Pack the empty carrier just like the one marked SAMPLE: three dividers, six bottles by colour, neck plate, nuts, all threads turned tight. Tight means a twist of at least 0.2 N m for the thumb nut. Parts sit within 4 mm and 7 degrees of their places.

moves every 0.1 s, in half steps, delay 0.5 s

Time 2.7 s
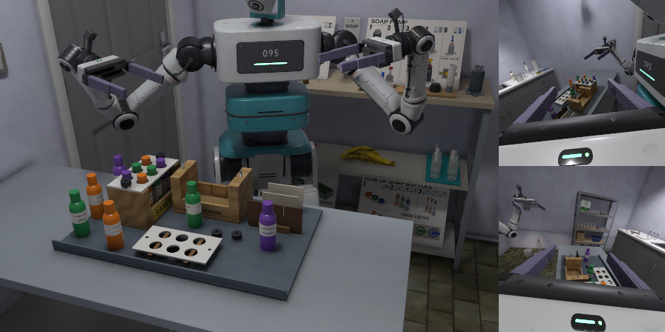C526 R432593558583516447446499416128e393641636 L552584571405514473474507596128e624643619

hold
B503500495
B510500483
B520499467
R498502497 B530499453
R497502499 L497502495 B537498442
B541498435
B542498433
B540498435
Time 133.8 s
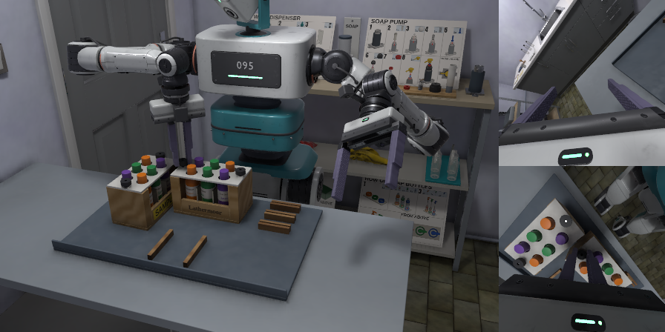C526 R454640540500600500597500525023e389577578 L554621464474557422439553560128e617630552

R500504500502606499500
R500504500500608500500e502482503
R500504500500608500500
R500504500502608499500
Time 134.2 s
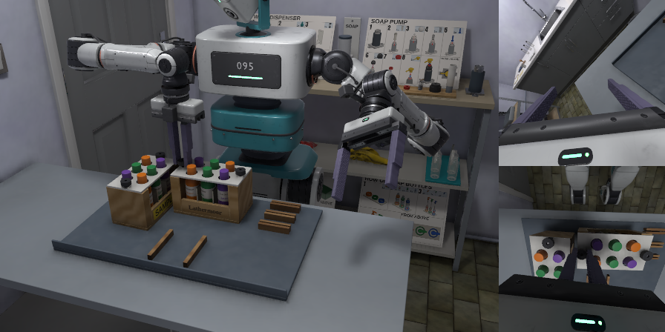C526 R454640540500600500585500447023e389575579 L554621464474557422439553560128e617630552

R500504500502608499500e503484505
R498504501502608499500
R498504501502608499500
R498504501500608500500
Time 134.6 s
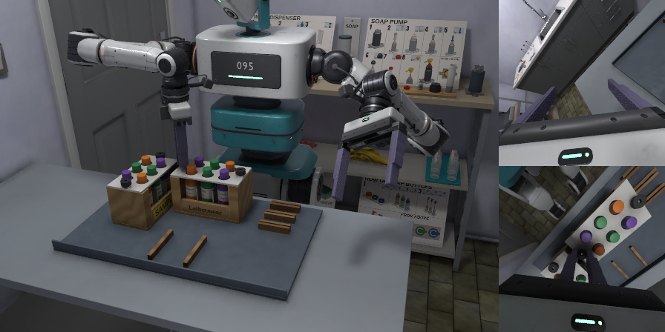C526 R454640540500600500519500402023e390571580 L554621464474557422439553560128e617630552

R498504501501606502500e507478503
R498504501502608499500
R498504501502608499500
R498504501502606499500e509478504
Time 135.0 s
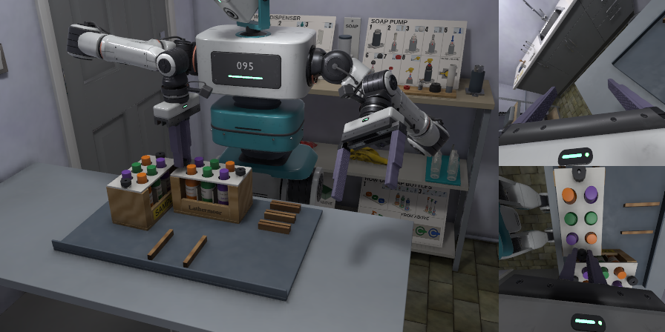C526 R454640540500600500441500419023e390567581 L554621464474557422439553560128e617630552

R498504501502608499500
R501504502502608499500
R501504502502608499500
R501504502502608499500e510476505
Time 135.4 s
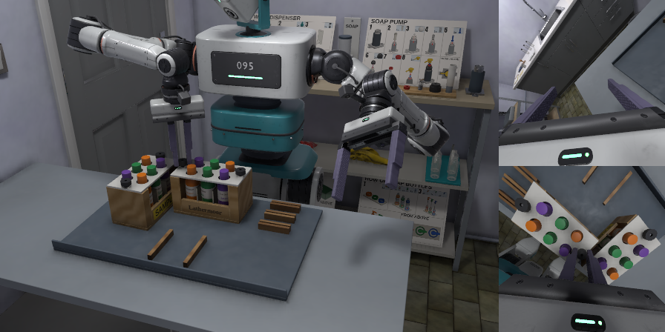C526 R454640540500600499401500488023e391563582 L554621464474557422439553560128e618630552

R501504502502606499500
R501504502502600499510
R501504502502562499507
R501504502501522497500
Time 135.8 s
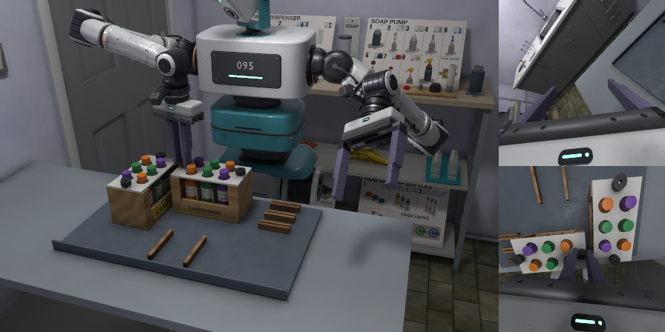C526 R454640540500600499423500564023e393559582 L554621464474557422439553560128e617630552

hold
hold
hold
hold
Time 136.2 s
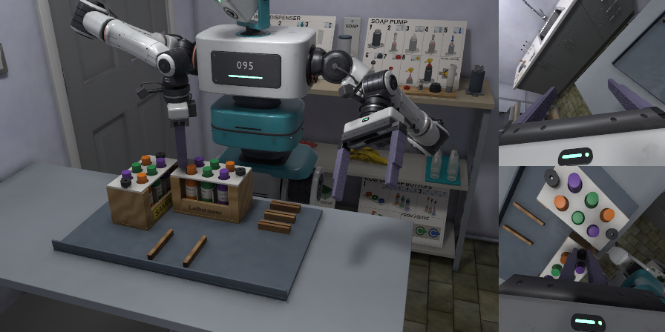C526 R454640540500600500492500600023e396554584 L554621464474557422439553560128e617630552

hold
R499500498500454500500
R499498498498408501500e494516494
R500500500498394501500
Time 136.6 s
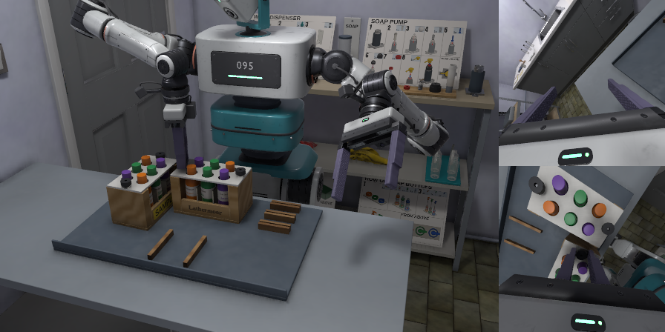C526 R454641541501600500502500600030e396553584 L554621464474557422439553560128e617630552

R500500500500392500500
R500500500500392500500
R500500500500392500500
R500500500500392500500e495516496
R500500500500392500500
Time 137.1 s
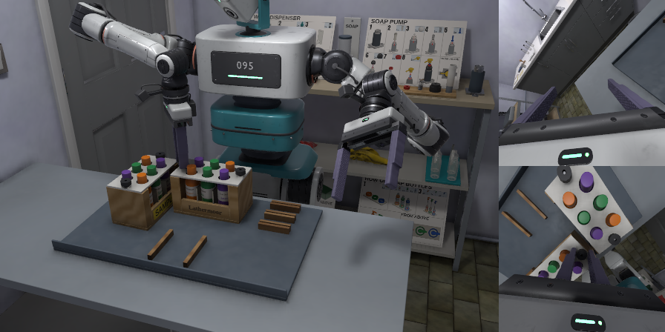C526 R454641540500600500458500591030e395555583 L554621464474557422439553560128e617630552

R500500500498392501500
R500500500498392501500
R500500500500394500500
R500500500500394500500e494514499
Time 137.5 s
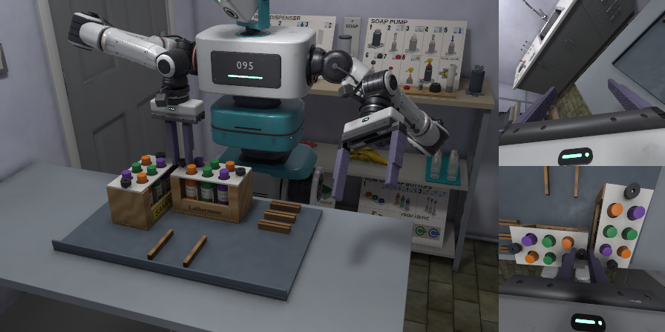C526 R454641540500600500405500530030e392561582 L554621464474557422439553560128e617630552

R500500500500392500500
R500498500500392500500
R500500500502394499500
R500500500500394500500e496514498
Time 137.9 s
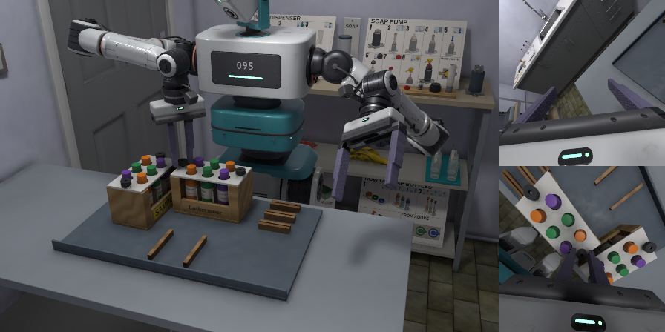C526 R454640540500600500413499450030e391565581 L554621464474557422439553560128e617630552

R500500500500392500500
R500500500500392500500
R499500498500392500500e498512497
R500500500500392500500
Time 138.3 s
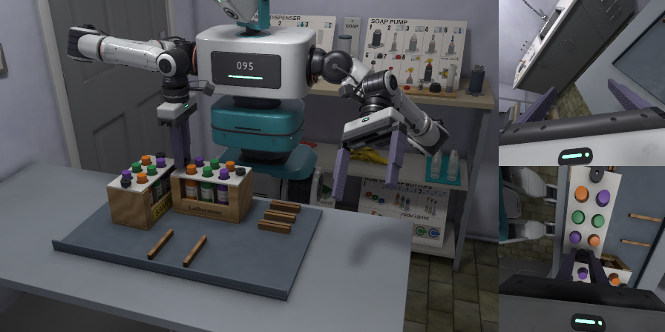C526 R454640540500600500478500403030e390569580 L554621464474557422439553560128e617630552

R500498500500392500500
R500500500500392500500
R500500500500392500500e499510498
R500500500500392500500
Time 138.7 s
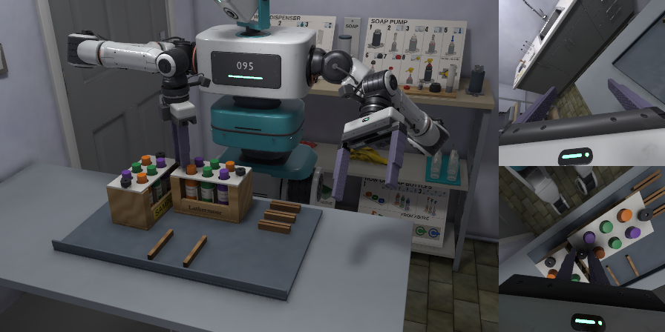C526 R454640540500600500556500417030e390573579 L554621464474557422439553560128e617630552

R500498500498392501500
R500500500498400501470
R500500500500436500500
R500500500500474500500
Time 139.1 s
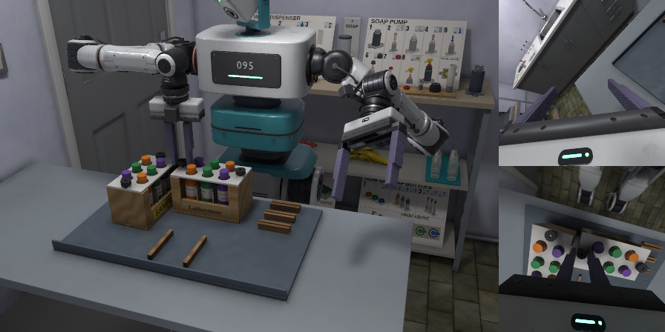C526 R454640540500600500599500486030e389576578 L554621464474557422439553560128e617630552

R500500500500496500500e499490503
R499500498500506500500e499490503
R499500498500508500500e500498500
R499500498500514500500
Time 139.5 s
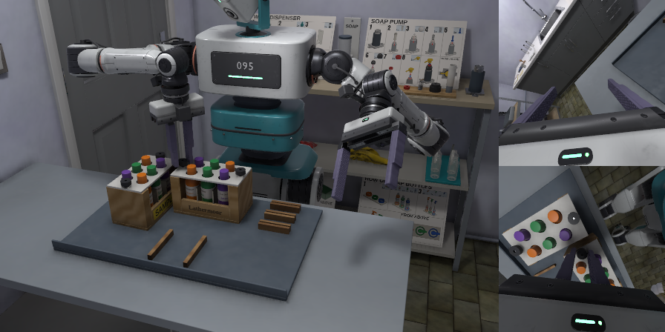C526 R454640540500600500581500558030e389579578 L554621464474557422439553560128e617630552

R499500498500550500500
R500500500500588500500
R500500500500606500500
R499500498500608500500e500484504
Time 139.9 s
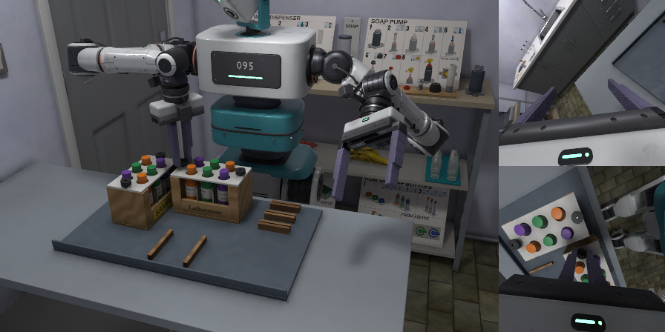C526 R454640540500600500579500561023e389579578 L554621464474557422439553560128e618630552

R499500498500606500500
R500500500500608500500
R500500500500608500500e500484504
R500500500502608499500
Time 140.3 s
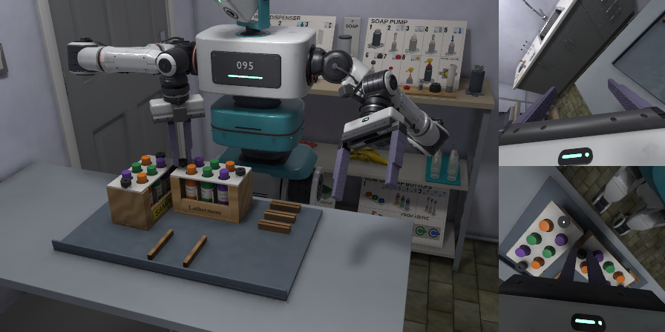C526 R454640540500600500598500518023e389578578 L554621464474557422439553560128e617630552

R500500500502608499500
R500500500500606500500e501480506
R500500500500606500500
R500500500502608499500
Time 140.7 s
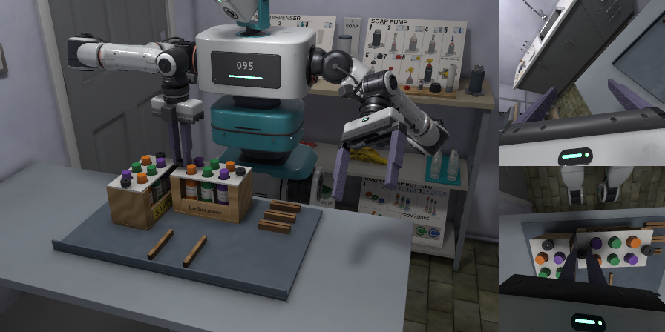C526 R454640540500600500580500440023e389575579 L554621464474557422439553560128e617630552

R500500500502608499500
R500500500502606499500e505480504
R499500498502606499500
R499500498500608500500
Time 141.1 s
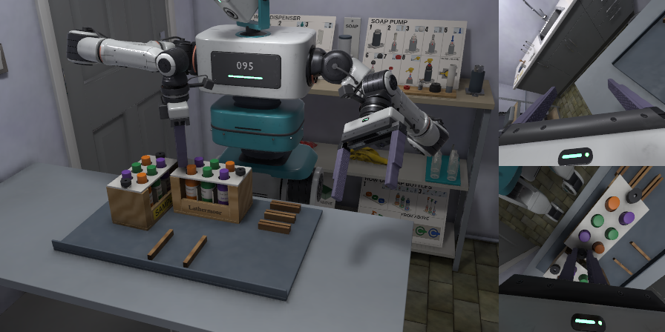C526 R454640540500600500511500401023e390571580 L554621464474557422439553560128e617630552

R499500498500608500500
R500500500502608499500e508478505
R499500498500608500500
R499500498500606500500
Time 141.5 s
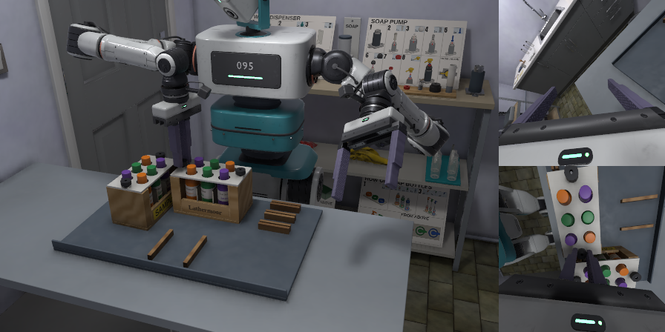C526 R454640540500600500434500425023e390568581 L554621464474557422439553560128e617630552

R499500498500606500500
R499500498500608500500e510476505
R500500500500608500500
R500500500500606500500
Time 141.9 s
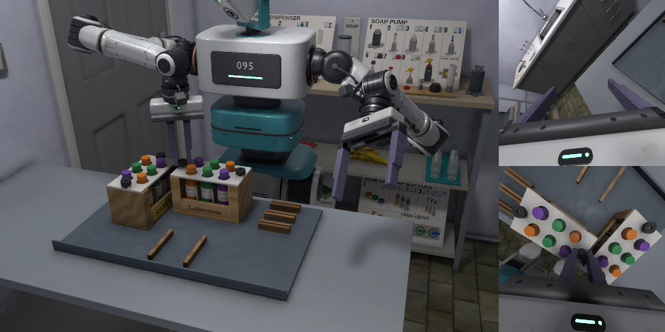C526 R454640540500600500400500498023e392563581 L554621464474557422439553560128e617630552

R500500500502606499500
R500500500502600499510e515474505
R500500500500562500507
hold
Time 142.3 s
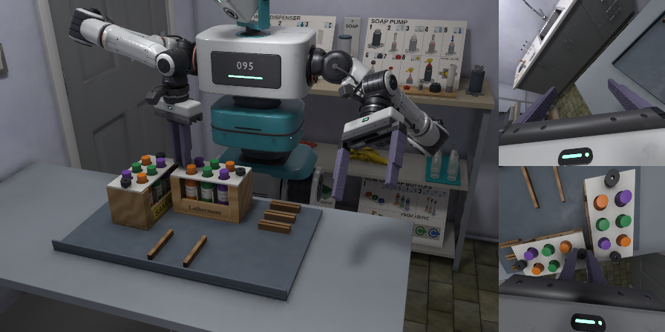C526 R454640540500600500430500572023e393559583 L554621464474557422439553560128e617630552

R499500498502502499500
hold
hold
hold
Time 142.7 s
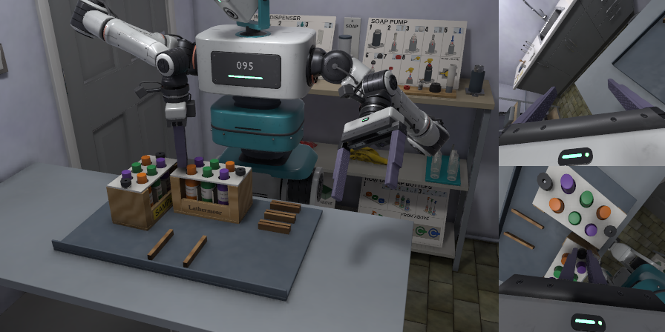C526 R454640540500600500493500600023e396554584 L554621464474557422439553560128e617630552

hold
hold
R500500500500454500500
R501500502498408501500
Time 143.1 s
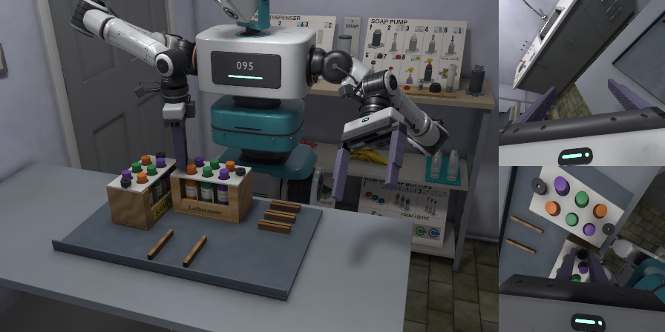C526 R454640540501600500502500600030e396553584 L554621464474557422439553560128e617630552

R500500500498394501500
R500500500500394500500
R500500500500392500500e492520495
R500500500500392500500
R500500500500392500500
R500502500500392500500
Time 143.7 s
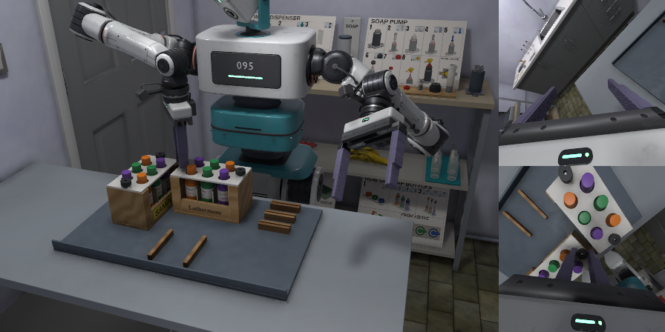C526 R454640540500600500458500591030e395555583 L554621464474557422439553560128e617630552

R500502500499392498500e493516497
R500500500499394498500
R500500500500394500500
R500500500498392501500
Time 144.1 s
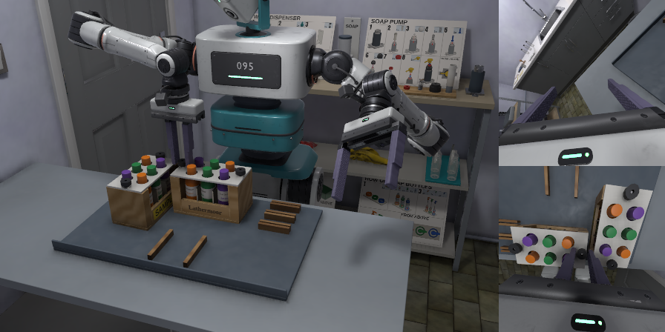C526 R454640540500600500405500530030e393561582 L554621464474557422439553560128e617630552

R500500500500392500500
R500500500500392500500e496514498
R500500500499392498500
R500500500500394500500
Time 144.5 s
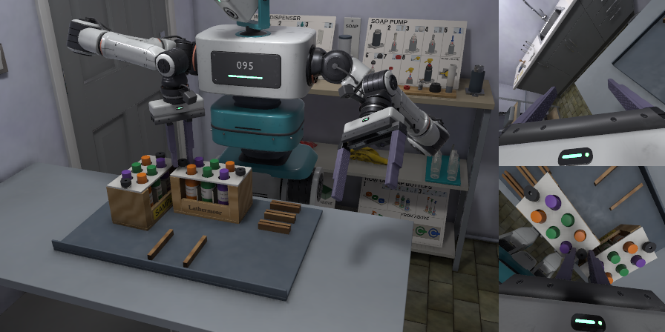C526 R454640540500600500413501451030e391565581 L554621464474557422439553560128e618630552

R500500500500394500500
R500500500500392500500e498512497
R500500500500392500500
R500502500500392500500
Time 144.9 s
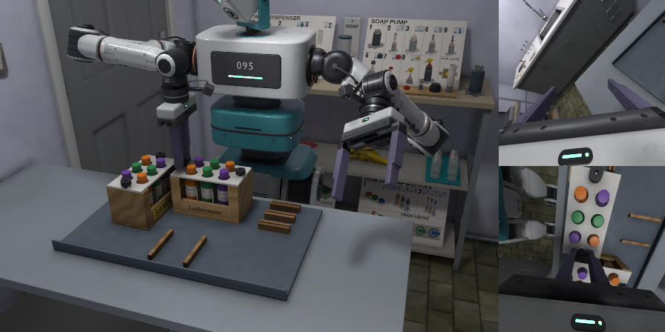C526 R454640540500600500478500402030e390569580 L554621464474557422439553560128e617630552

R500502500500392500500e497510499
R500500500500392500500
R500498500498392501500
R500500500500392500500
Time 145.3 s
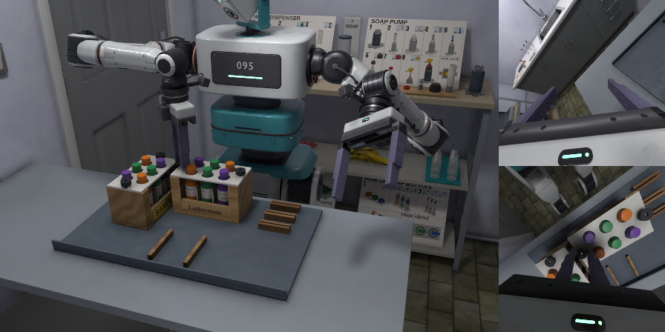C526 R454640540500600500557500418030e389573579 L554621464474557422439553560128e617630552

R500500500500392500500
R500500500500400500470e499508498
R500500500500436500500
R500500500500476500500
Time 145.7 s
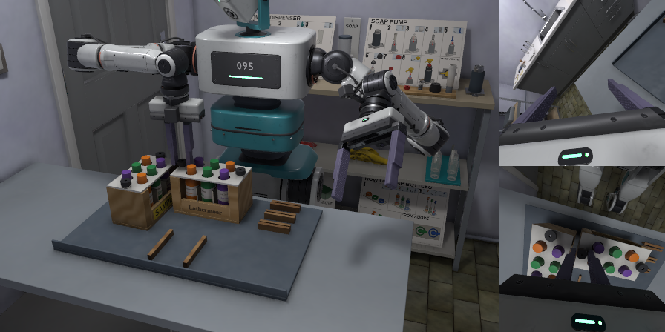C526 R454640540500600500599500486030e389576578 L554621464474557422439553560128e617630552

hold
R500500500500504500500
R500500500500508500500
R500500500500514500500
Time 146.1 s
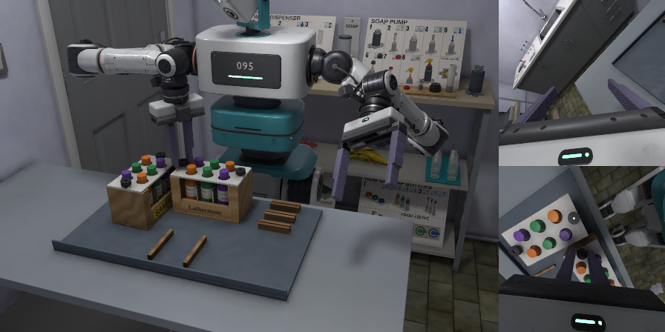C526 R454640540500600501581500558030e389579578 L554621464474557422439553560128e617630552

R500500500500550500500
R500500500500588500500
R500500500500604500500e500484504
R500500500500606500500
